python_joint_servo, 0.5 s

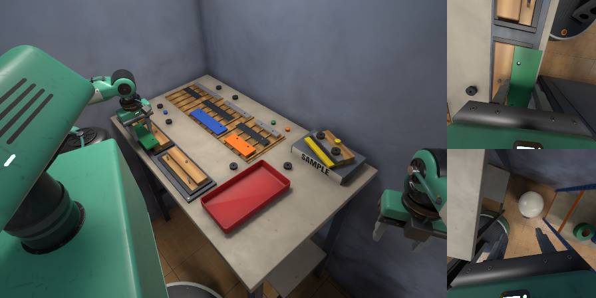R joints 109 34 -105 96 -75 85 15, 604 -151 120, 0 -1 -100, 70 -71 1, 61. L joints 89 133 -88 137 92 -91 -71, 182 553 57, 0 0 -100, -96 -26 0, 49. Torso joints 550. Base. Camera 216 -269 652, 23 69 -68, 92 -39 -9
right.servo_j([1.898, 0.591, -1.835, 1.673, -1.313, 1.475, 0.259])
right.gripper.move(0.061)
left.servo_j([1.557, 2.329, -1.529, 2.389, 1.600, -1.587, -1.244])
left.gripper.move(0.049)
torso.move(0.550)
base.move(0.000, 0.000, 0.000)

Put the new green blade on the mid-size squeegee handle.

left.servo_j([1.567, 2.328, -1.551, 2.388, 1.584, -1.581, -1.243])
left.gripper.move(0.040)
